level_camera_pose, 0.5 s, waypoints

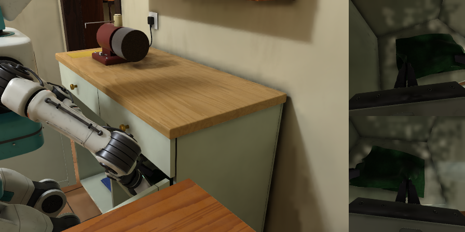R -27 766 950, 61 72 33, 46 1 -89, 6. L -102 764 1116, 65 70 29, 38 2 -92, 5. Camera 1226, 0 41 91, 100 -1 0
R493692487561572533546501411006 L475691529565570529538502408005

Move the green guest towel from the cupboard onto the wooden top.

R453682484530584545587496450006 L428682519555583501506497400000
